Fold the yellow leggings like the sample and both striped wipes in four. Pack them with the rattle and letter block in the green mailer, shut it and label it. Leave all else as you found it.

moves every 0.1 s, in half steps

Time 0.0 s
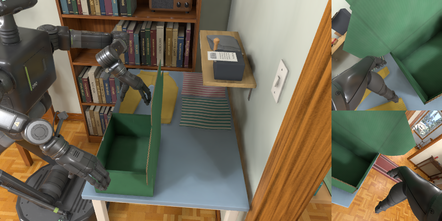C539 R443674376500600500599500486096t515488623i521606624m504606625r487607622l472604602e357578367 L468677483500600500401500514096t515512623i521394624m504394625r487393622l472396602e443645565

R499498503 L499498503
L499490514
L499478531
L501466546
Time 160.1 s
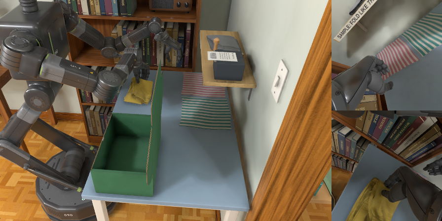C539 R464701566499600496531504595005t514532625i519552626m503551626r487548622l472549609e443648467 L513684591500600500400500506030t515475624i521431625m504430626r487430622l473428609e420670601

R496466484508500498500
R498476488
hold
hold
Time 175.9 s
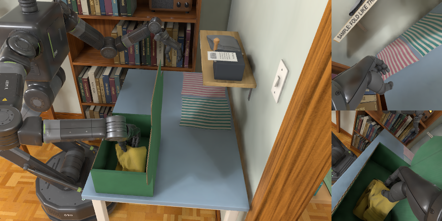C539 R464692429500600503518497598004t514532625i519552626m503551626r487548622l472549609e391628383 L513684591500600500400500506030t515475624i521431625m504430626r487430622l473428609e420670601

R500522532503500498500
R500522532503500498500e512508505
R500522532504500500500
R502520531503500498500
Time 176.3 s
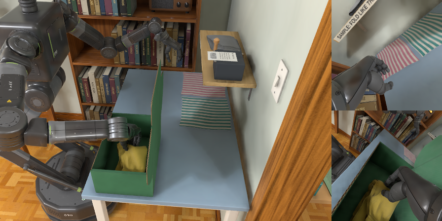C539 R464697435501600505518495598004t514532625i519552626m503551626r487548622l472549609e393630384 L513684591500600500400500506030t515475624i521431625m504430626r487430622l473428609e420670601

R501518530503500498500
R500516528503500498500
R500518528504500500500
R500518528504500500500
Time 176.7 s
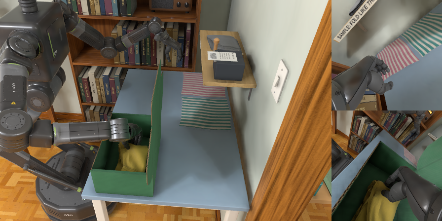C539 R465702441501600508518492598004t514532624i519552626m503551626r487548622l472549609e394633385 L513684591500600500400500506030t515475624i521431625m504430626r487430622l473428609e420670601

R500516528
R500516528503500498500
R500516528503500498500
R499510519
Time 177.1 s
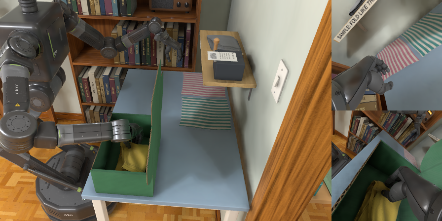C539 R465705445502600510518490598004t514532624i519552626m503551626r487548622l472549609e396636387 L513684591500600500400500506030t515475624i521431625m504430626r487430622l473428609e420670601

hold
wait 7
R499498503
R500502507
R499508514
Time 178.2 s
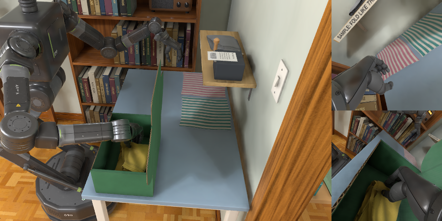C539 R465705446502599510518490598004t514532624i519552626m503551626r487548622l472549609e397636387 L513684591500600500400500506030t515475624i521431625m504430626r487430622l473428609e420670601

R499512519
R498512520
R499512519
R499512519
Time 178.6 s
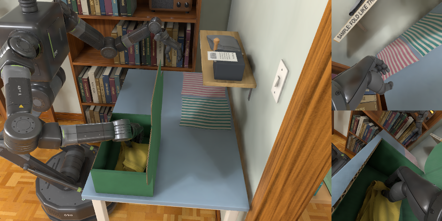C539 R465708450502599510518490598004t514532624i519552626m503551626r487548622l472549609e398638388 L513684591500600500400500506030t515475624i521431625m504430626r487430622l473428609e420670601

R499512519
R498510517
R497506511
hold
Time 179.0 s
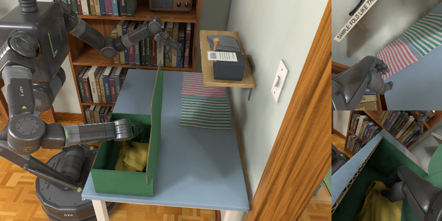C539 R465711453502599510518490598004t514532624i519552626m503551626r487548622l472549609e399640390 L513684591500600500400500506030t515475624i521431625m504430626r487430622l473428609e420670601

hold
hold
hold
hold
R498500501
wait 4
Rt502516495i501492497m501498498r500504500l499505501
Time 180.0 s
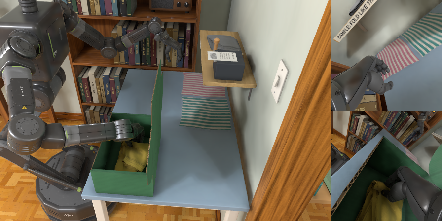C539 R465711453502599510518490598004t514532624i519552626m503551626r487548622l472549609e399640390 L513684591500600500400500506030t515475624i521431625m504430626r487430622l473428609e420670601

Rt502502499i502509501m500511500r500511500l498513501
Rt501490500i501517500m500515500r499520501l500523500
Rt501487500i500518500m500518499r500520500
Rt500487500i500514498
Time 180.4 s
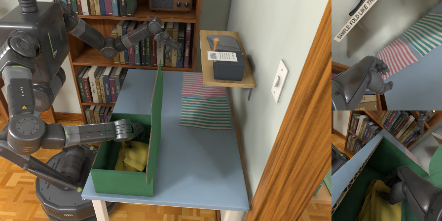C539 R465711453502599510518490598030t515525624i521570626m504569625r487569622l472572610e399640390 L513684591500600500400500506030t515475624i521431625m504430626r487430622l473428609e420670601

Rt500490500i500505499r501506499l501505499
Rt500493500
hold
hold
Rt500498500
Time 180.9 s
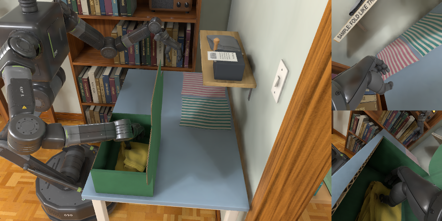C539 R465711453502599510518490598039t515518624i521573625m504573625r488573622l472575609e399640390 L513684591500600500400500506030t515475624i521431625m504430626r487430622l473428609e420670601

Rt500499501
Rt500500501
hold
Rt500501500
R497490499
R497482499
R497476499
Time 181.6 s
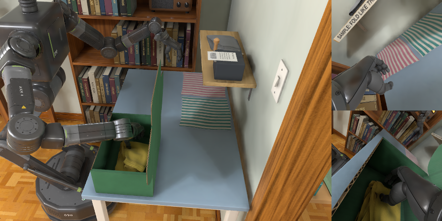C539 R465710453502599510518490598038t515520624i521573625m504573625r488573622l472575609e399640389 L513684591500600500400500506030t515475624i521431625m504430626r487430622l473428609e420670601

R497474499t500501500
R497474499
R499472498
R499464498498500501500
